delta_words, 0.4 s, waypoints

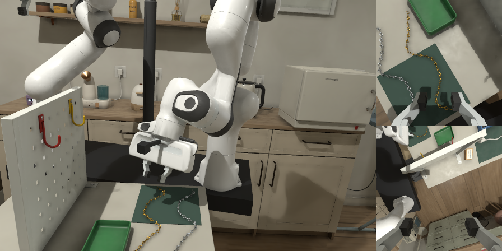R -414 -45 661, 10 99 -7, -37 -2 -93, 80. L -72 368 695, -23 89 -40, -87 0 49, 36. Camera 451, 2 30 95, 100 -6 0

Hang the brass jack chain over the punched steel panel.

R right 0 L down 65 away 2 tipright 1
